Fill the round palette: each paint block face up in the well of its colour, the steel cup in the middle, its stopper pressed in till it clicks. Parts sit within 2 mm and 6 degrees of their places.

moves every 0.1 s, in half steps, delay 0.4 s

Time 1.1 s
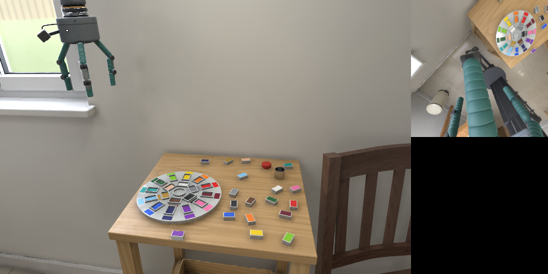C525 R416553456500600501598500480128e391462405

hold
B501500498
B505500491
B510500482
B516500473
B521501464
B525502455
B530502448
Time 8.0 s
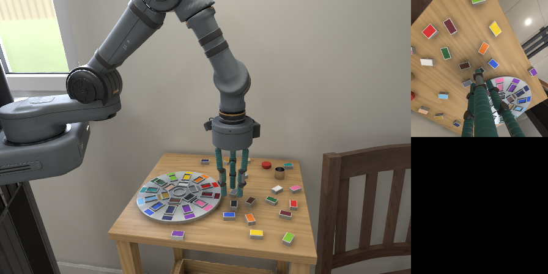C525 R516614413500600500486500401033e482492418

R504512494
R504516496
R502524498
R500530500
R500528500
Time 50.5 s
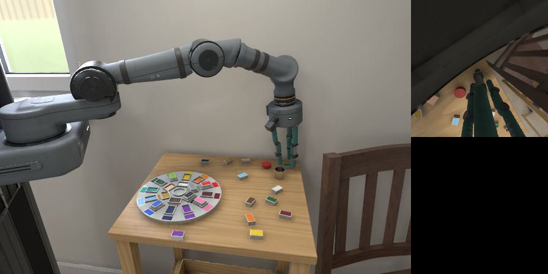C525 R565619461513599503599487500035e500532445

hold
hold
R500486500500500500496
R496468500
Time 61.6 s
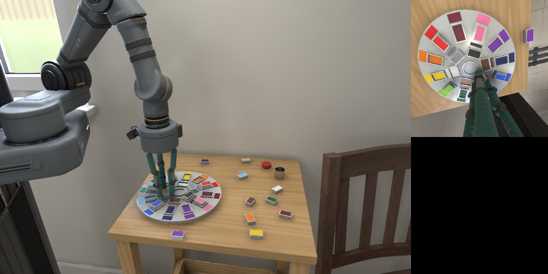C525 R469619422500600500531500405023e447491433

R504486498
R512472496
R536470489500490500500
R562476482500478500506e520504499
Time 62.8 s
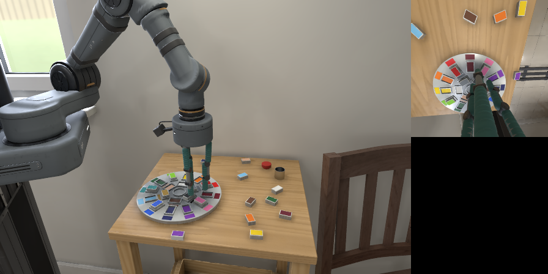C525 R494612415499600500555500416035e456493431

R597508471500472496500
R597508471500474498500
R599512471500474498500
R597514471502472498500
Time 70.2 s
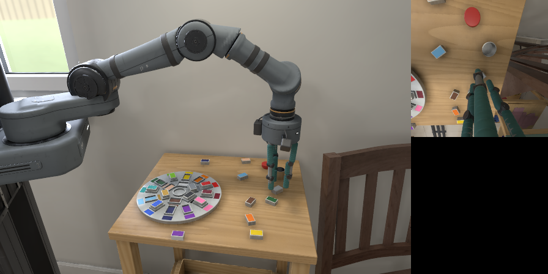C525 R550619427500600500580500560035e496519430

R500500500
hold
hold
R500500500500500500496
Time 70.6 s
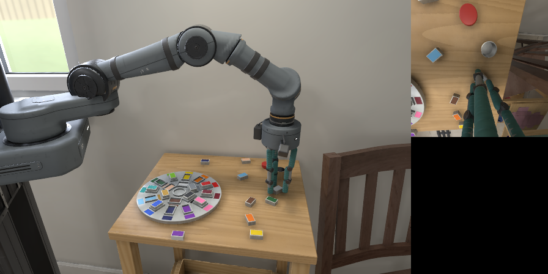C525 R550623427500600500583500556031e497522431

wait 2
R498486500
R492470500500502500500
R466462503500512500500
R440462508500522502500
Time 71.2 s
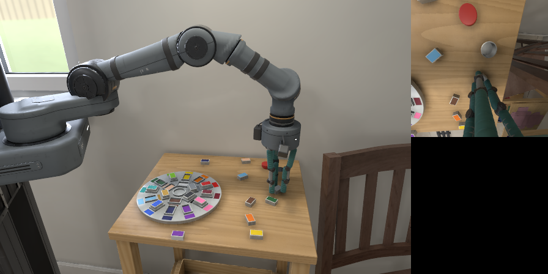C525 R550623427500600500583500556023e497522431

R420468510500526502500
R408476513500526502500
R404484513500528502500
R402488513500528502500
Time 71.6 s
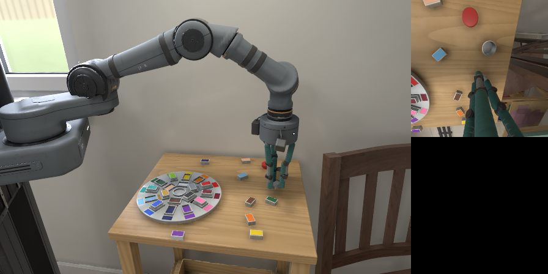C525 R548619427500600500584500555023e494517431

R402494511498526502500
R402496511498526504500e437466520
R404498511500528504500e438472516
R404500513500528502500
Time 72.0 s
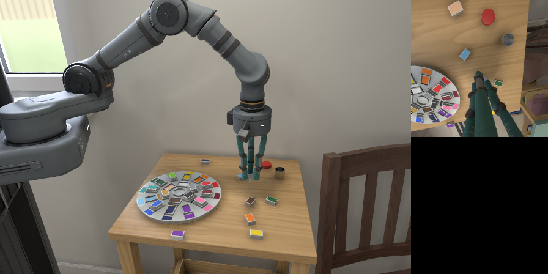C525 R529612430501600501594499535023e480503436

R404504513500526502500
R404508511500526502500
R414510510500526502500
R428512508498526502500
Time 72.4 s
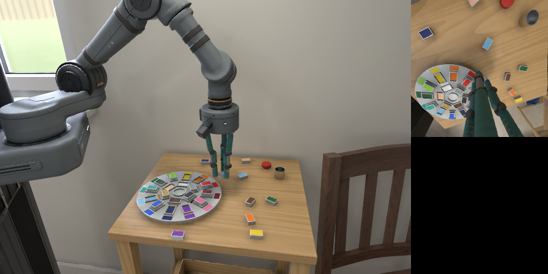C525 R510611432501600500598499518023e466495439

R452516505498524504500
R472518505500522504500
R488516502
R496512500500504500500
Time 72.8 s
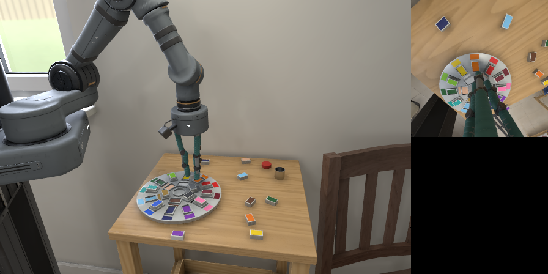C525 R488612434501600501600499495023e454490441

R498508500
R500504500
R500502500
hold
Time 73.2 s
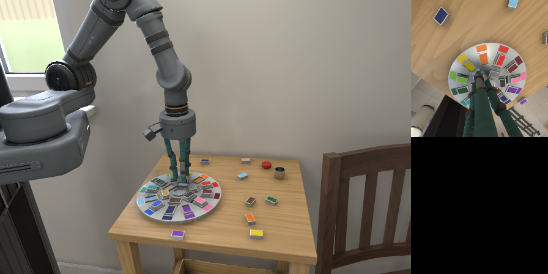C525 R481616435499600500598501481023e453490442

hold
hold
R502502500500504500500
R502504500500508500500
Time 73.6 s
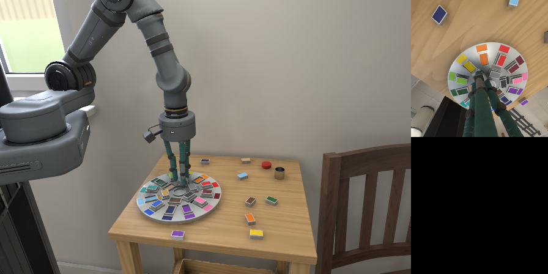C525 R480617435500600500598500480023e453491442

R500510502
R500514502500502498510
R500510500500500498506
hold
hold
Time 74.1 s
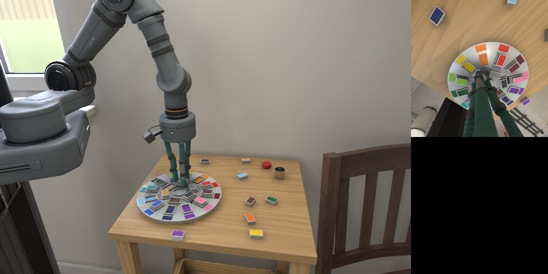C525 R480618435500600500597500477023e454491441

hold
hold
R502486502
R508472506
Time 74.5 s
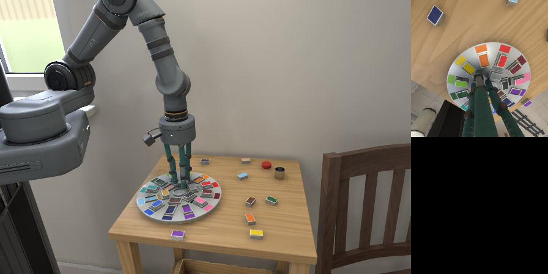C525 R480619435500600500597500477029e454492441

R529466519500492500500
R553472536500484500507
R573480550500482500500
R582486556502482500500
R586492560502482500500e541526531
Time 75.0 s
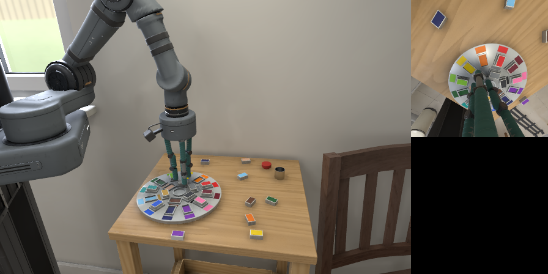C525 R482616436501600500597500477029e453490442

R588496560502480500500e543534531
R588500562502480498500
R588504562502482498500
R588508560502482498500
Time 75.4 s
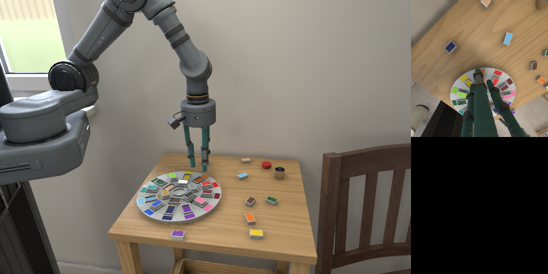C525 R497611447500600500600500491036e458491448

R586510558504482498500
R576514552504482498500
R561518542502482496500
R541520529502482496500
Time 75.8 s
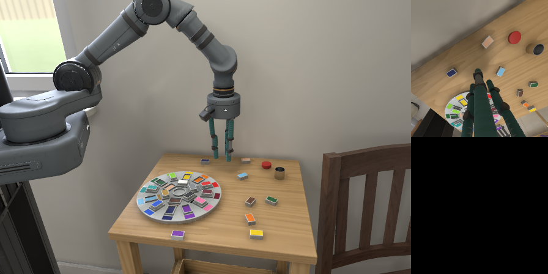C525 R516611461499600500600501505036e469499455

R524518515502484498500
R512516506
R504512502502498498500
R500510500
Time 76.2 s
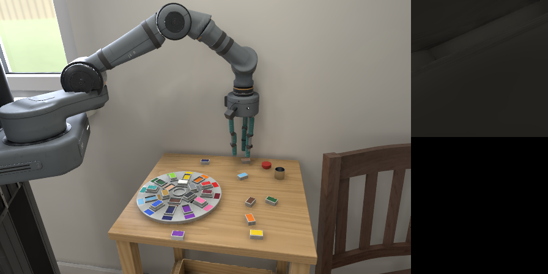C525 R529614470499600501599500517036e480509460

hold
hold
hold
R500500500
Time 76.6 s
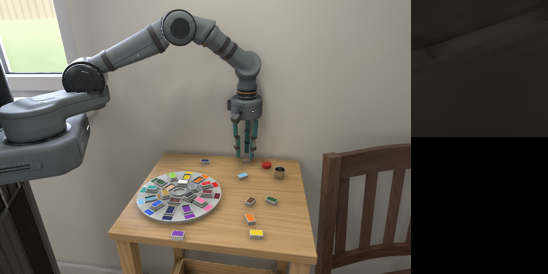C525 R532617473500600502597499524036e483513460

R500504500
R500518500502502500500
R502530500502506500484
R500524498
R500510500
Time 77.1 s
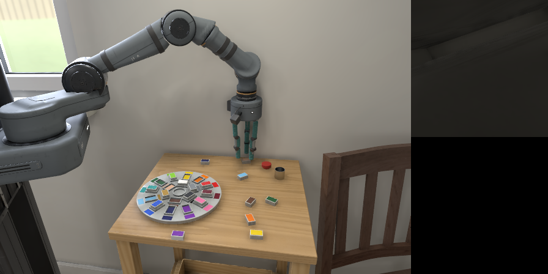C525 R532618473500600502597499524036e483513460

hold
hold
hold
R498486498
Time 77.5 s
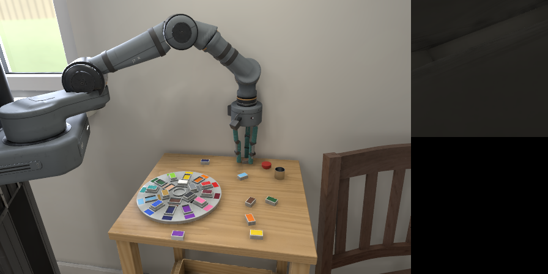C525 R533622472500600503598499521028e484516460

R494470494500504500500
R475462483500526500500
R453466471500550502500e458462491
R443472464498562502500
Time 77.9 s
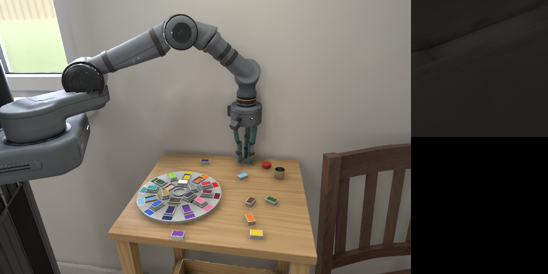C525 R533623472500600503598499521023e484516460

R439478462498564504500
R439486460498564504500
R437490460498564504500
R437492460498564502500
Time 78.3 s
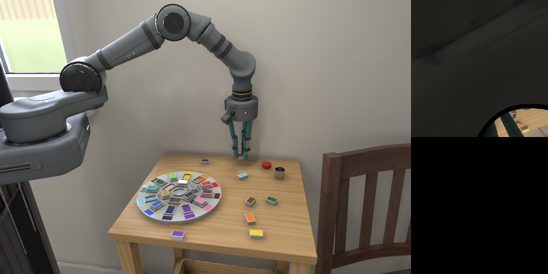C525 R528616469501600504600499502023e478509459

R437492462498564502500
R437496460498564502500
R437498460498564504500
R437498460498564504500
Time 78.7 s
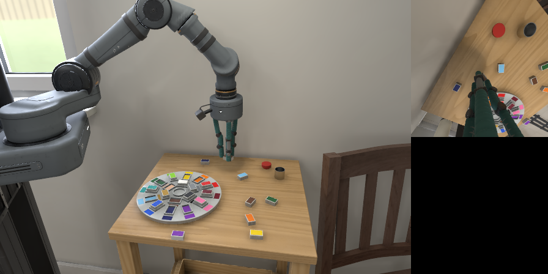C525 R516613461501600503592500461023e468501455

R439498462498562502500
R439500462498562502500
R437502460498564502500
R437504460498564502500e461490479
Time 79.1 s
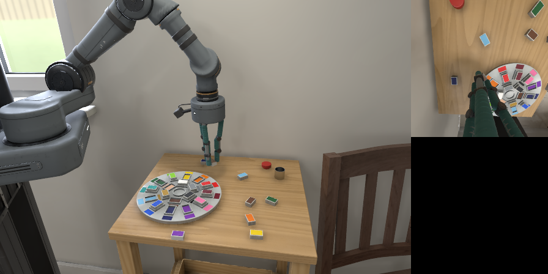C525 R501611452502600502559500419023e458495452

R439506460498564500500e459490481
R439510462498564500500e469494479
R443512466498562502500e473496481
R457516473498558502500e486500484
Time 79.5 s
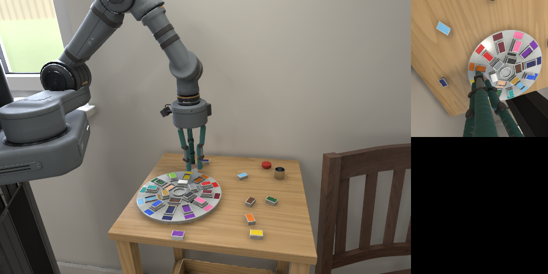C525 R488611443501600501515500401023e450491447

R474518485498550500500e498506490
R490514492500530500500
R498512498
R500508500
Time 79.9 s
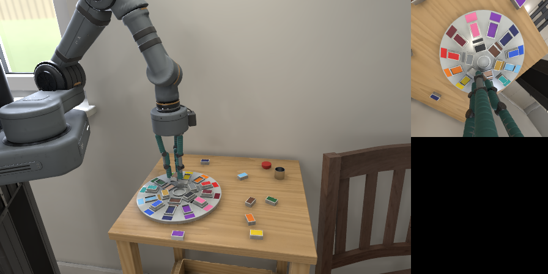C525 R475613435502600500468500405023e443489443

R500506500
hold
hold
hold
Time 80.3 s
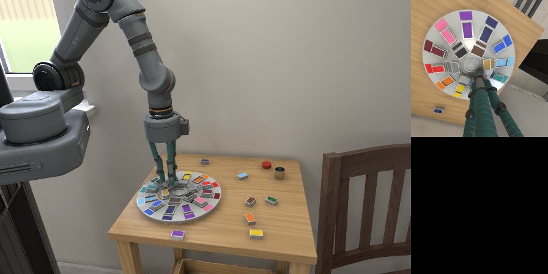C525 R471616432501600499446500416023e443491441

R502502500500506500500
R502504500500512500500
R502510500
R500512500500502500510
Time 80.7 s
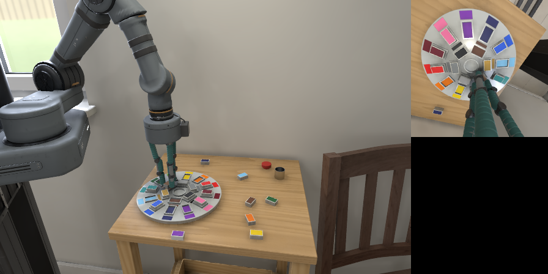C525 R471617432501600499447500415023e443491441

R500508500500500500506
R500504500
hold
hold
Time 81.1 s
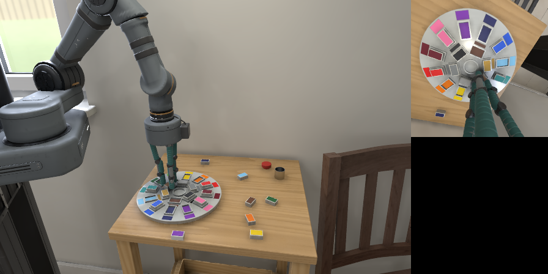C525 R472619432501600499442500418024e444492440

hold
R504486498
R510472494500502500500
R527470477500516500500
R547476459500528500506
R562484444500534500500
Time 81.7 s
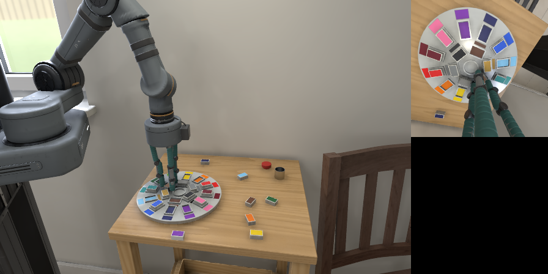C525 R472619432501600499442500418030e445493440

R568490440500536500500
R568494440500536500500
R568496440500536500500
R568500440500534500500
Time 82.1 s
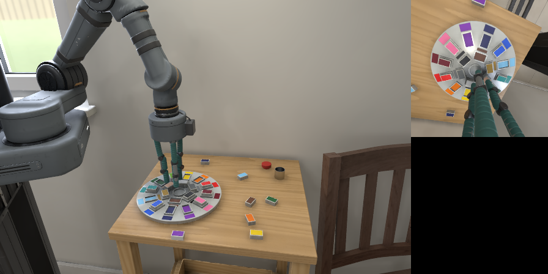C525 R477614428501600499434500425031e445490439

R568502440500534498500
R568502440500534498500
R568504440500536498500
R570506438500536498500
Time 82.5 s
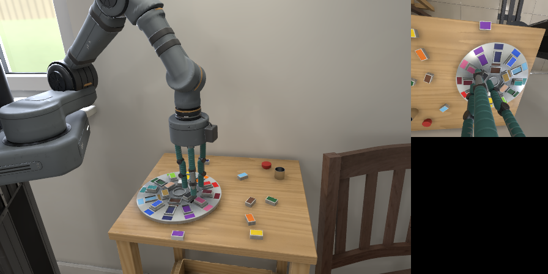C525 R492612415500600499416499445036e455494431

R570508438500534498500e545542459
R568510440500534498500
R566514442500536498500
R559516448500536498500
